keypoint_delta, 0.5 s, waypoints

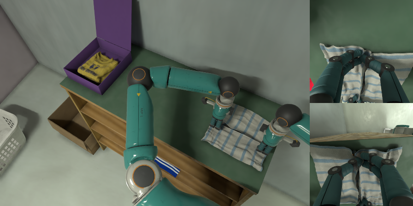R 367 890 373, -2 100 0, -54 -1 -84, 0, tips 0 -5 143, 12 6 144, -12 7 145. L 208 891 479, 0 100 -5, 54 4 84, 0, tips 0 4 142, 12 -5 144, -12 -5 144. Base. Camera 1758, -5 83 55, 100 6 0

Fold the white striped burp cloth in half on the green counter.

R500480500500500500500500500t500522486i500483491m500482491 L497479497505499507500500500t500479486i500517491m500517491 B500500500
